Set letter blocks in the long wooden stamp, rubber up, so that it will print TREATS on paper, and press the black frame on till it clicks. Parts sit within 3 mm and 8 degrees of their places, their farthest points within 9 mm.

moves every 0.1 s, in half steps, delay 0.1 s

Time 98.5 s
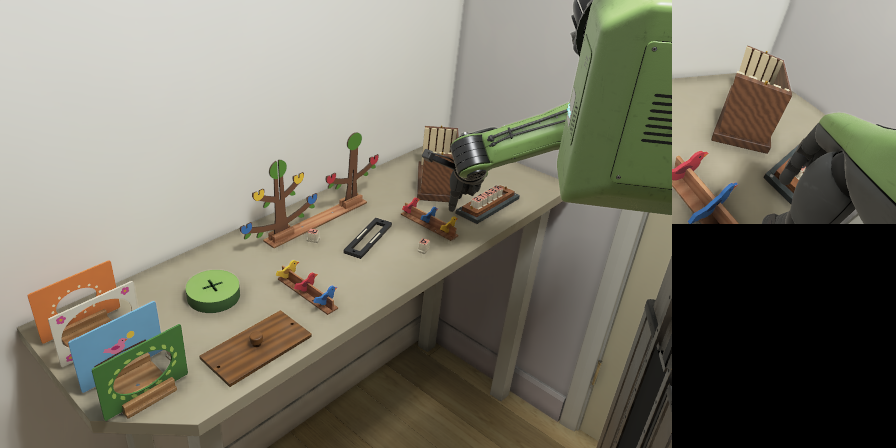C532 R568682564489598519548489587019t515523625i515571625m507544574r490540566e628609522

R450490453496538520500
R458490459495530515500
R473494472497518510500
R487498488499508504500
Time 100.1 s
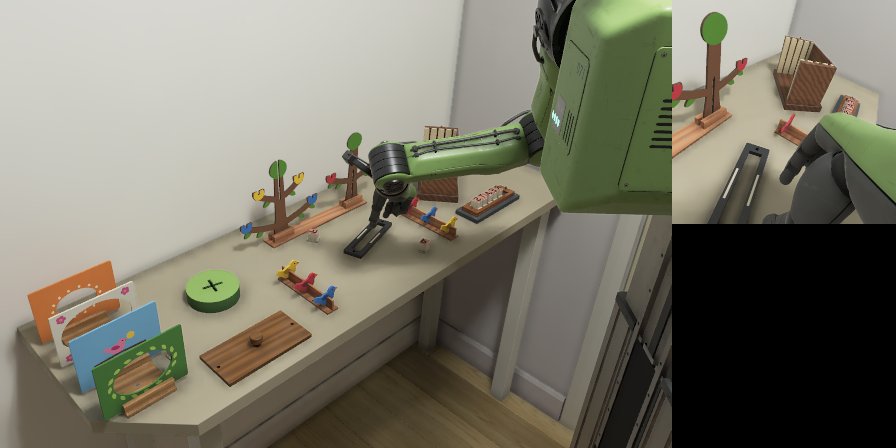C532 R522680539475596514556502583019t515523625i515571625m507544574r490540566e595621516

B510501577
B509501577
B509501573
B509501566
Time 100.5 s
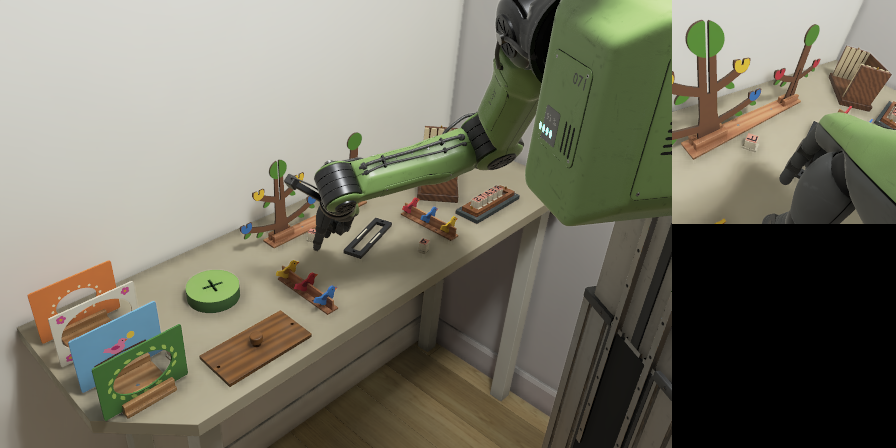C532 R493680518473596508536502593019t515523625i515571625m507544574r490540566e569621513

B508501557
B506500547
B504500536
R504498501 B503500524
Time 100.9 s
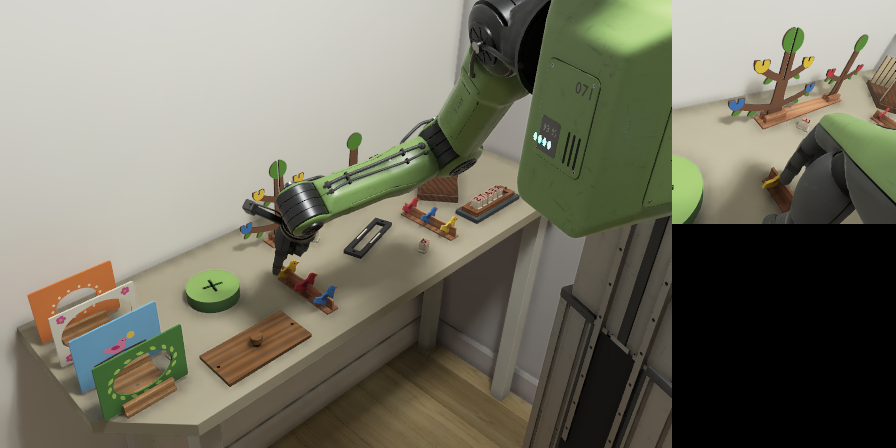C532 R475680500472596504520502598019t515523625i515571625m507544574r490540566e550621506

hold
R501500503
hold
hold
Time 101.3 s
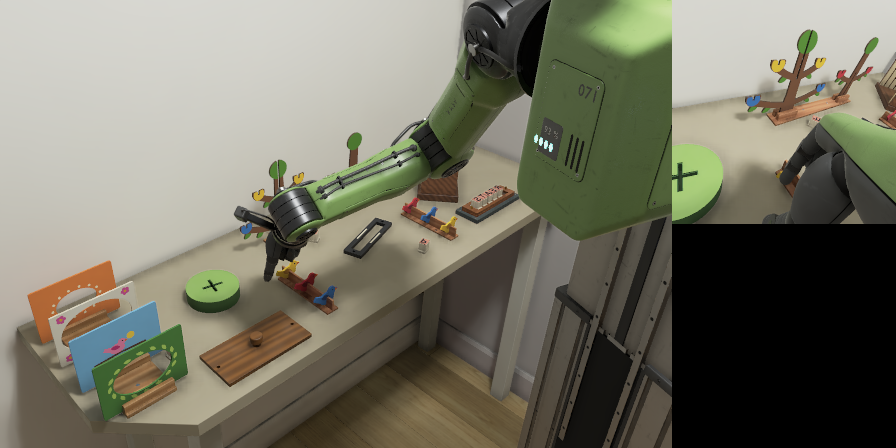C532 R473680497471596503518502598019t515523625i515571625m507544574r490540566e546621504

hold
hold
R475512494497510503500
R449524488492522506500
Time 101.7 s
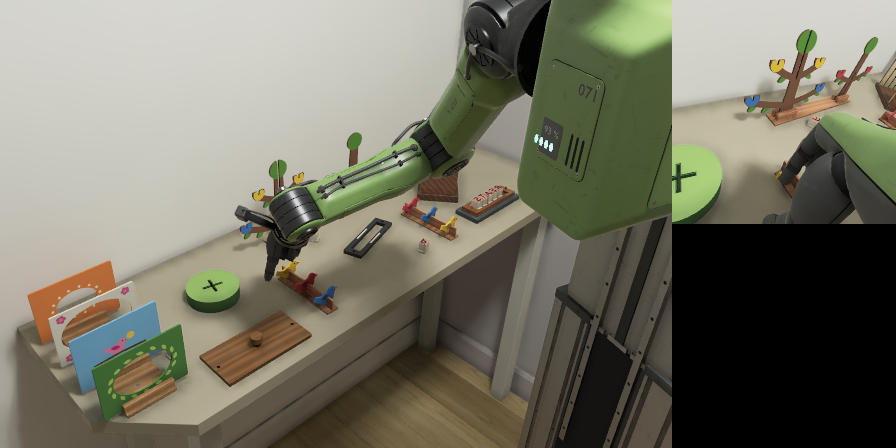C532 R473680497471596503518502598019t515523625i515571625m507544574r490540566e546621504

R425532472486530506500
R413536457483534507500
R409532442479534506500
R413526430480530504500
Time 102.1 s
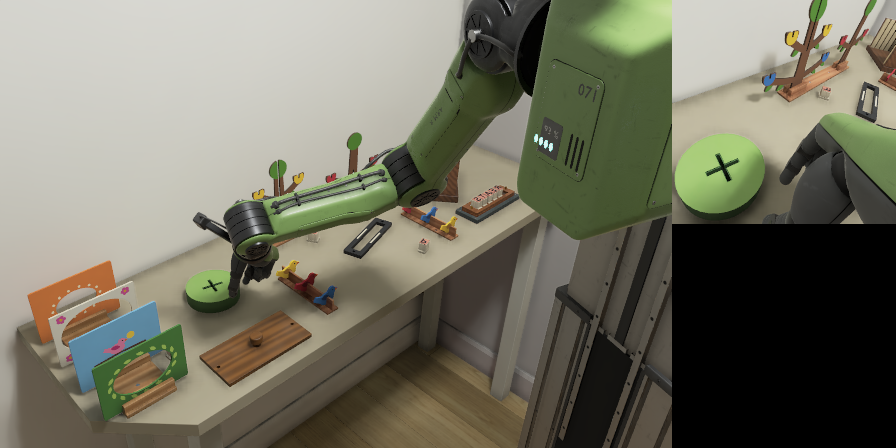C532 R456688490467594500540514591019t515523625i515571625m507544574r490540566e533627491

R417516419478526503500
R425510413479522502500
R435502414481518500500
R448496420484514499500
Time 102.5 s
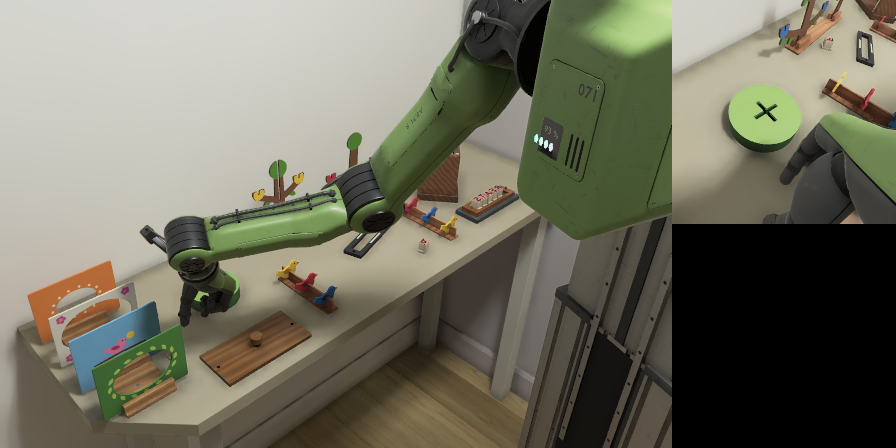C532 R439691472465593491555528578019t515523625i515571625m507544574r490540566e515627471

R461492437487508500500
R474492456492504499500
R488496477
hold
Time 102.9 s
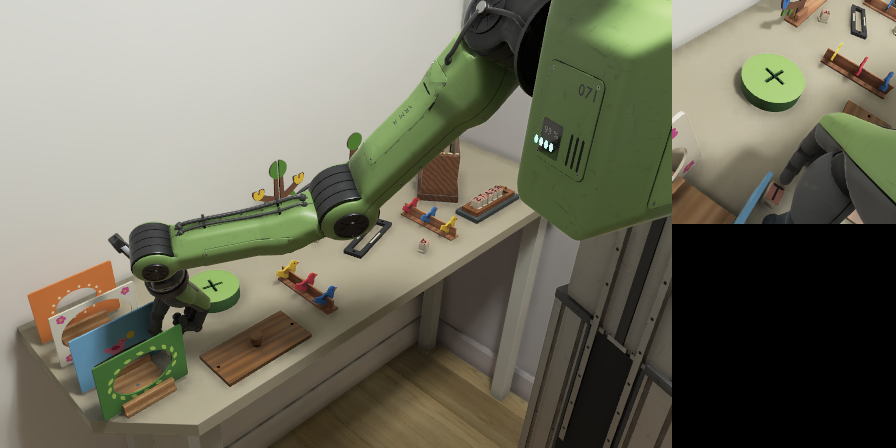C532 R431689460465593486560533573019t515523625i515571625m507544574r490540566e504623459

hold
R500500500
R499502502
R504512508502502501500
R508522515
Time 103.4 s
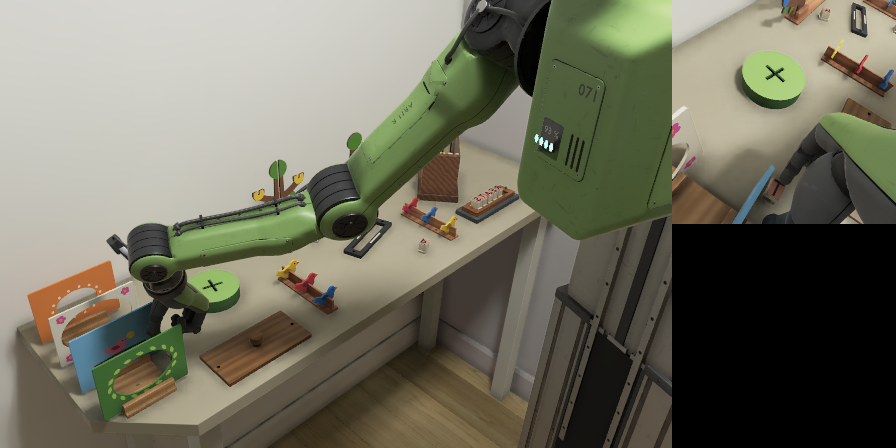C532 R431690460465593486560534573019t515523625i515571625m507544574r490540566e504622459

R510530516
R505530510
R503526505
R500518500500500500500
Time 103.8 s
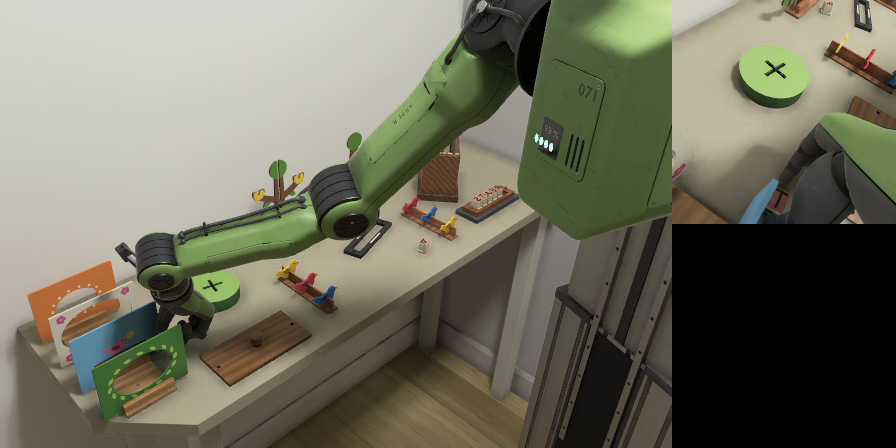C532 R433696462465593487561533572019t515523625i515571625m507544574r490540566e504623459

hold
hold
hold
R500500500500500500500t500506500i500495500
hold
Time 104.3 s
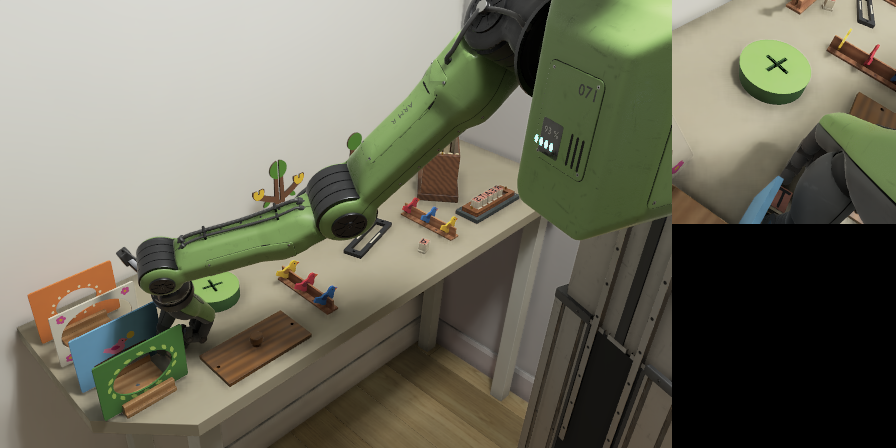C532 R433698462465593486561534572019t515523625i515571625m507544574r490540566e503622459

R500500500t500506500i500495500
Rt500505500i500495500
Rt500505500i500495500
Rt499502500i500494500
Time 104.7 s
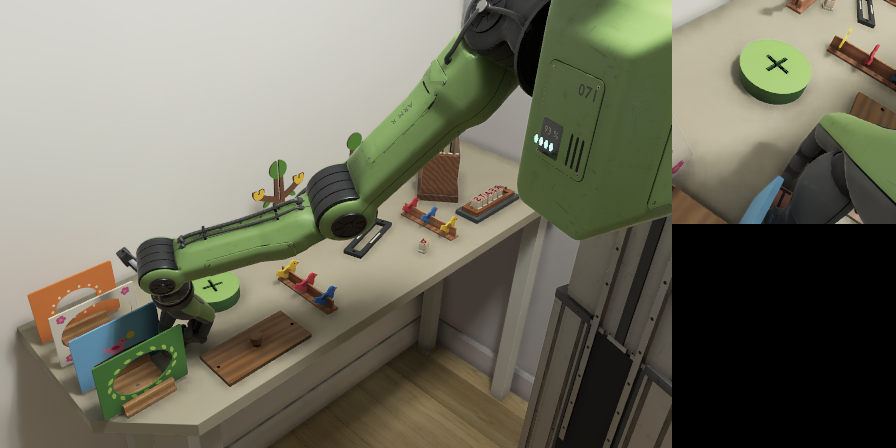C532 R432698462465593486561534572011t515529625i515566626m507544574r490540566e503622459

Rt500502499i500498499
Rt500507498i501493498m500500499r500500499
Rt501514496i502489496m500500497r500500497
Rt501516495i502486495
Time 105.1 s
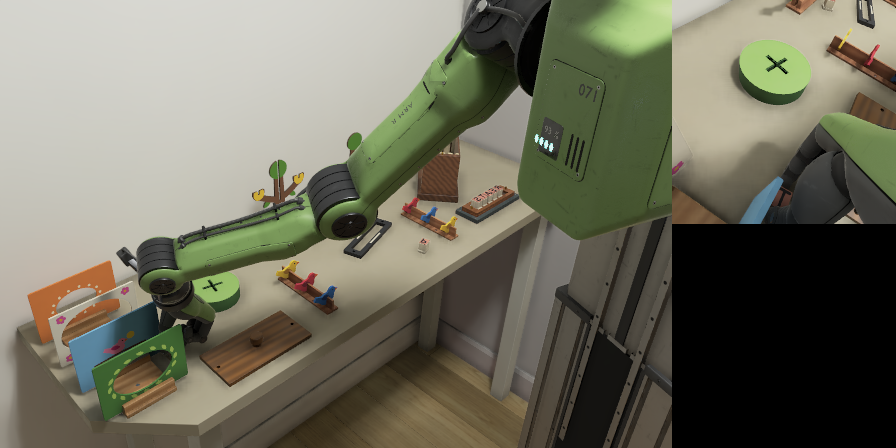C532 R433698462465593486561534572009t515530625i515563625m507544574r490540566e503622459

Rm500500497r500500497
Ri502486496m500500497r500500497
Rt501513496m500500497
Rm500500497r500500497
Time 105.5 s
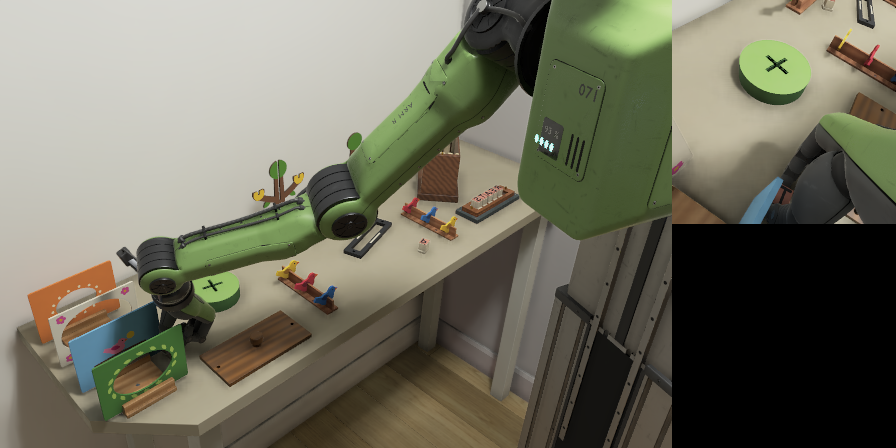C532 R433698462465593486561534572006t515532624i515563625m507544571r490540562e503622459

hold
Rt500507498i501492498r500500499
Rt500501500i500501500m500500501r500500501
Rt500499500i500502500r500500502
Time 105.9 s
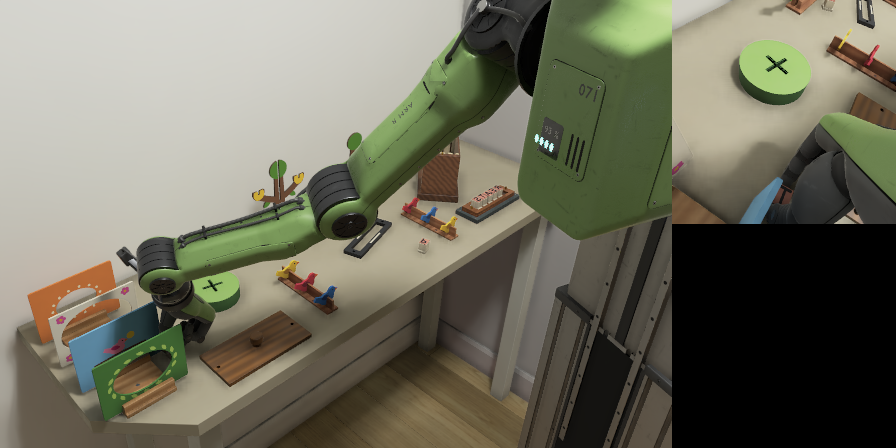C532 R433698462465593486561534572006t515532624i515563626m507544568r490540559e503622459

Rt500498500i500503500
Rt500496500i500504500m500500501
Rt500492500i500508500m500500502r500500501
Rt500492500r500500503
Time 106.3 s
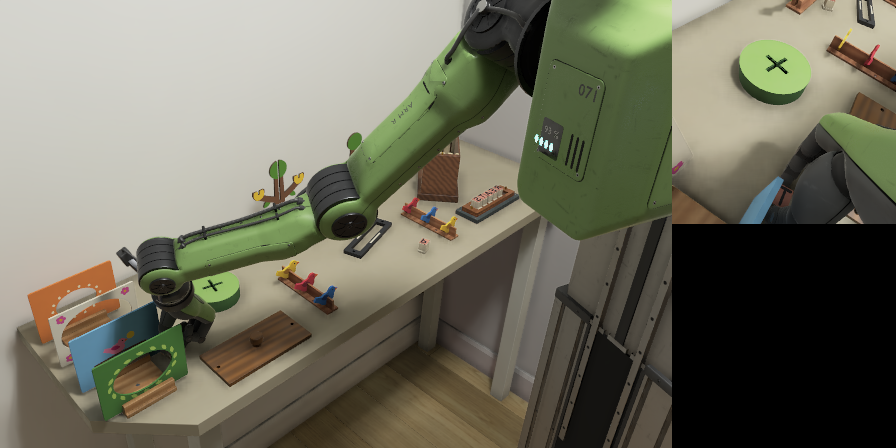C532 R433698462465593486561534572011t515529624i515566626m507544569r490540561e503622459

Ri500504500m499499503r500500504
Rm499500503
Rr500500502
Rm500500502
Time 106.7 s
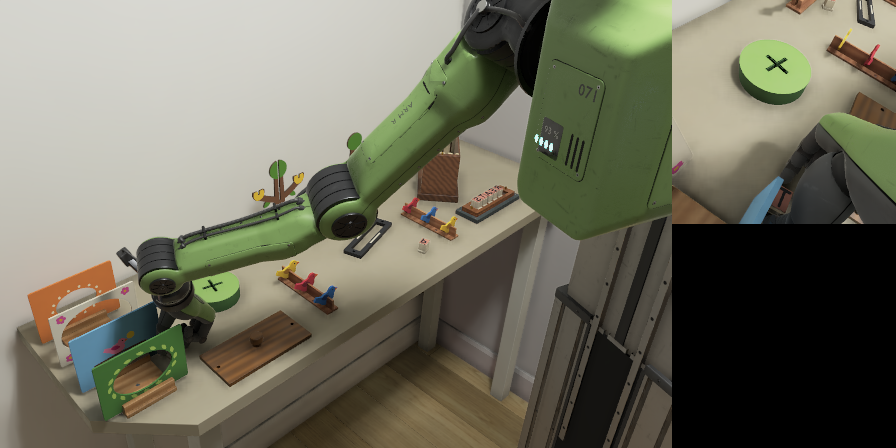C532 R433698462465593486561534572021t515522624i515573626m506543572r490540565e503622459

hold
Rm500500501
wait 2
R500490500
R500482500502500501500
R500474500
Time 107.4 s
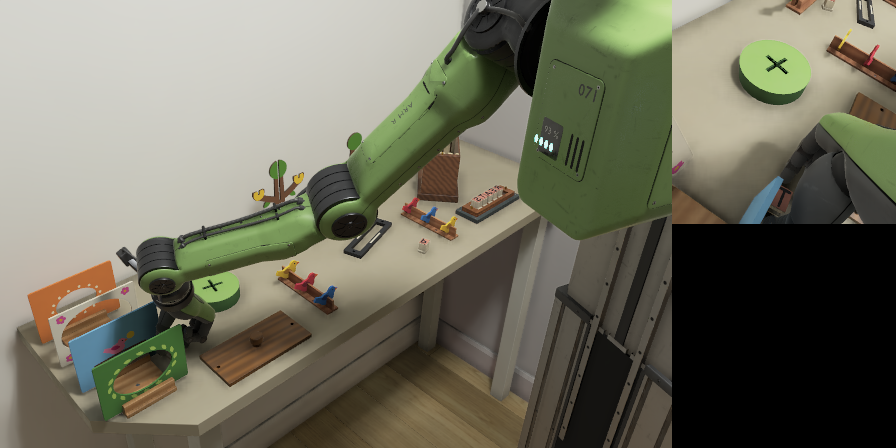C532 R432697462465593486560534572021t515521624i515573626m506543574r490540566e503622459

R502470501
R502472501503500499500
R500476500
R500486500
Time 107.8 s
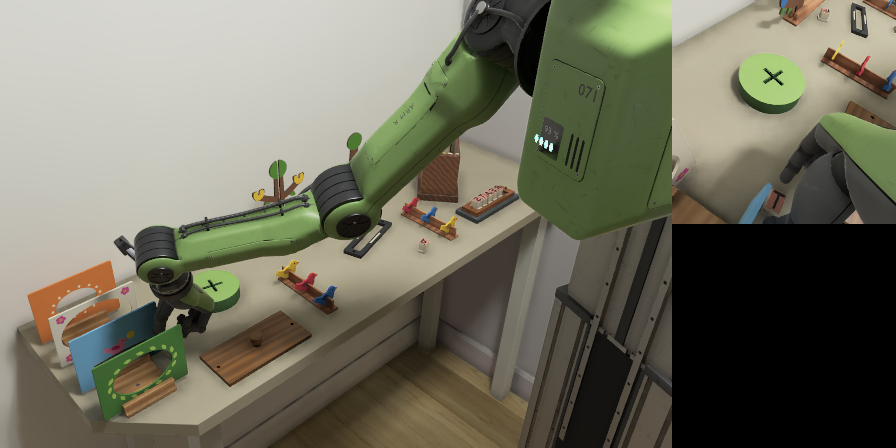C532 R433691462465593488560533573021t515521624i515573626m506543574r490540566e505623460

hold
hold
hold
R494500487497498501500t500503500i500496499
R488500477496498501500t501507499i501491498m500500498r500500499
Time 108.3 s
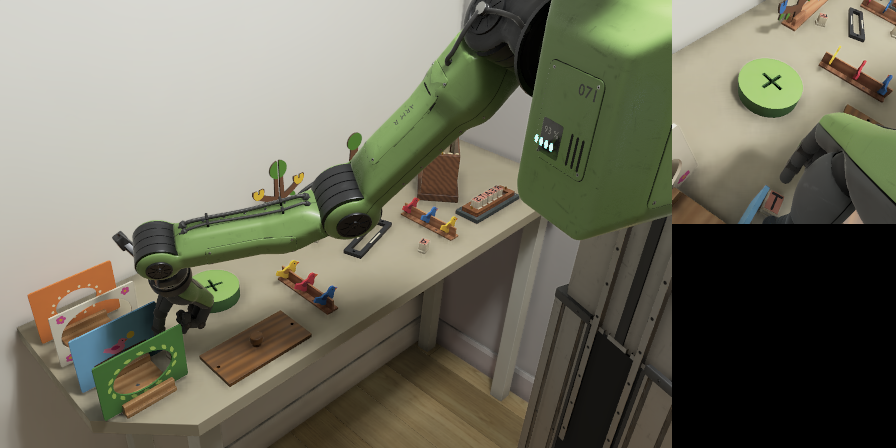C532 R433690463465593488561532573021t515521624i515573626m506543574r490540566e505623461

R491500482t500502500i500496500m500501500r500500501
Rt500499500i500502500m500500501
Ri499504501r500500501
hold
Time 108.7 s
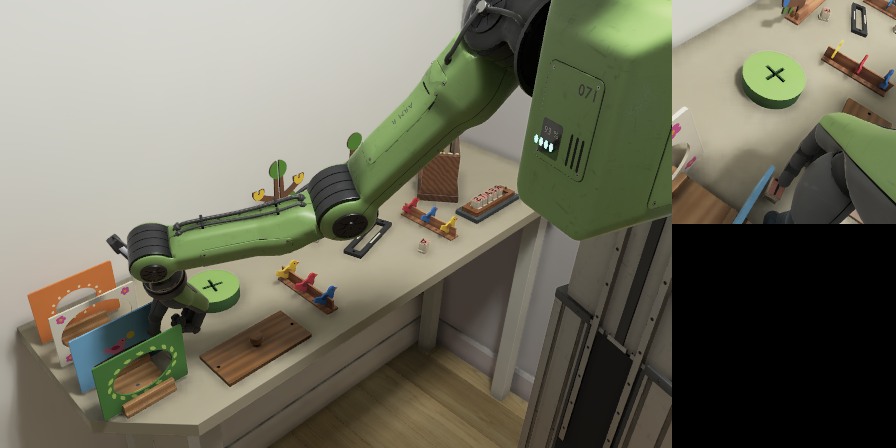C532 R431690459465593486560534573016t515525624i516568625m506544574r490540566e504622459

R502500501
R506510508
R508522515502500501500
R508530515
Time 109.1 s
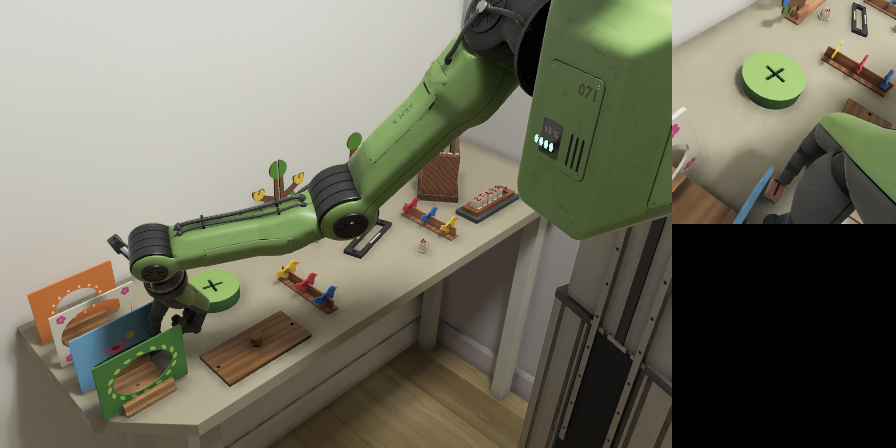C532 R431690460465593486560534573019t515523624i515571625m506543575r490540566e504623459

R505532510
R503526505
R500518500498498499500
R501508498
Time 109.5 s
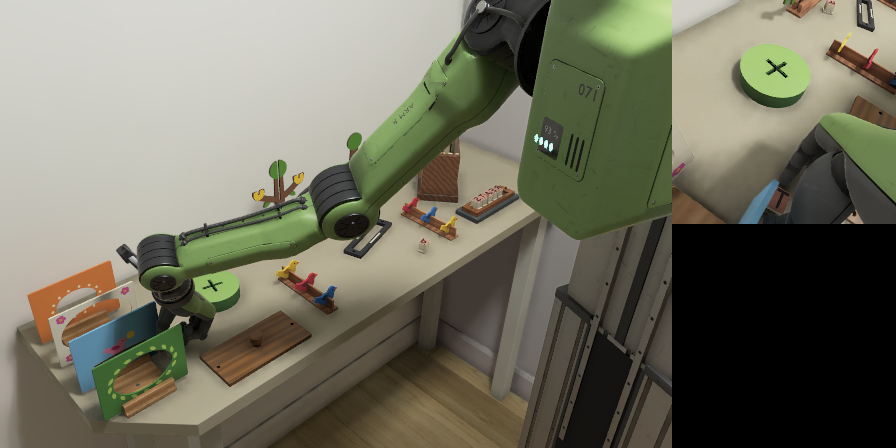C532 R433697463465593486560534573019t515523624i515571625m506543575r490540566e504623459

R501502498500500500500
R502500501
Rt500504500i500495500
hold
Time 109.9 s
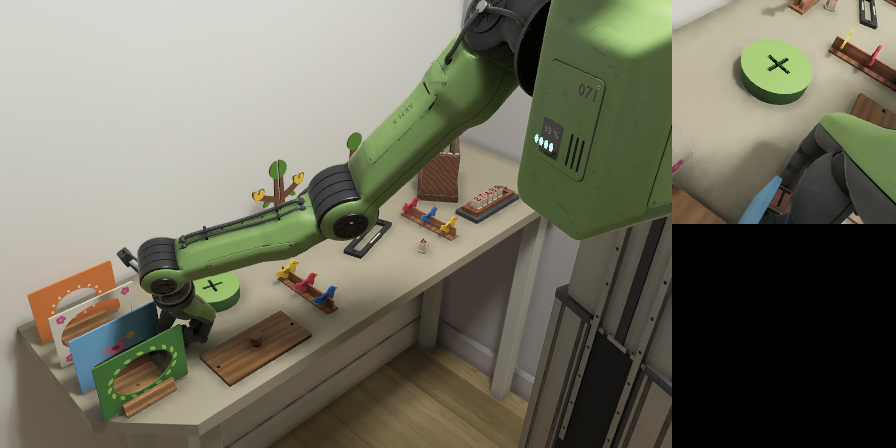C532 R433698462465593486559534573019t515523624i515571625m506543575r490540566e504623459

Rt500504500i500494500
Rt500504500i500494500
Ri500494500
Rt500503500i501494500
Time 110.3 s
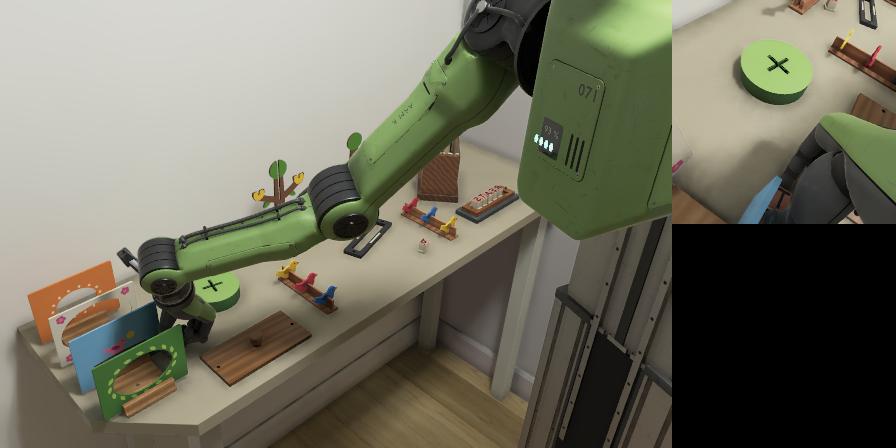C532 R433698462465593486559534573011t515528624i515564626m506543575r490540566e504623459

Rt500499500i500497499
Rt500505499i501494498m500500499r500500499
Rt501511497i502489496m500500497r500500497
Rt501516496i502487496
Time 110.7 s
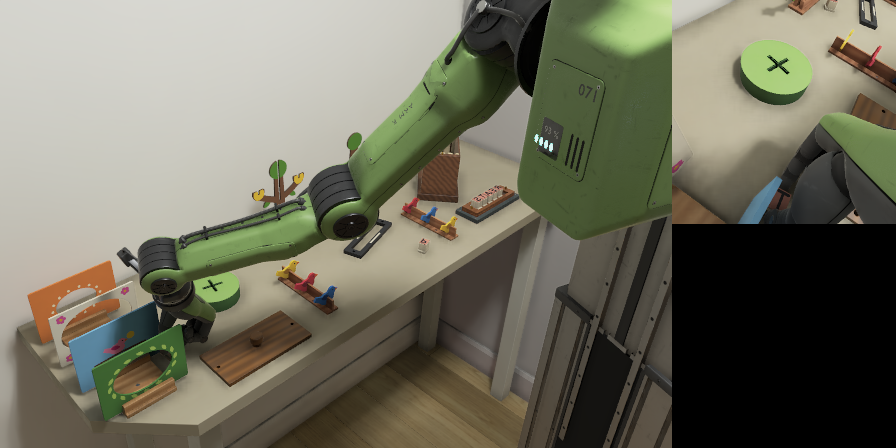C532 R433698463465593486559534573010t515527624i516561625m506543574r490540566e504623459

Rm500500497r500500497
Ri502486495m500500497r500500497
Rm500500497r500500497
Rm500500497r500500497
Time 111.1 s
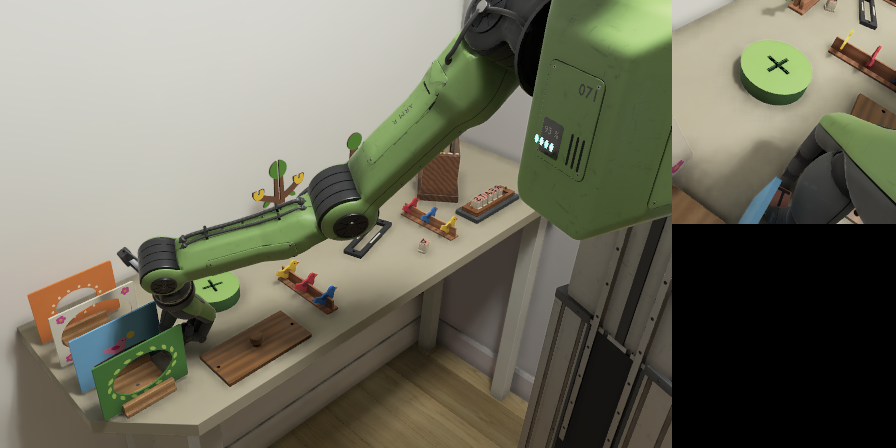C532 R433698463465593486559534573007t515530624i516561625m506544570r490540562e504623459

Rm500500497r500500497
hold
R500494500m500500497r500501497
R500486500
